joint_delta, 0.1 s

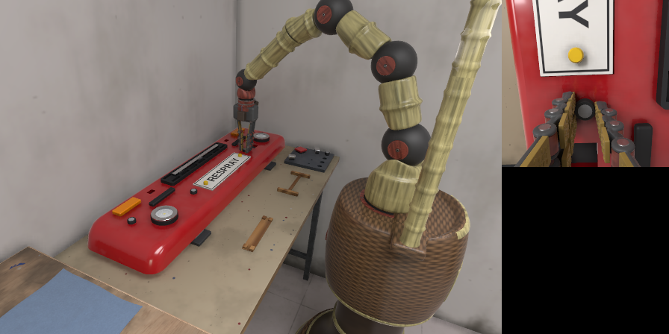R joints 17 22 29 81 0 49 -107, 623 -181 917, -1 0 -100, 100 1 -1, 21. Torso joints 192. Base. Camera 69 958 1471, 37 -81 -46, -90 -43 3

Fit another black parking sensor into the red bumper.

R500496499502501501500479
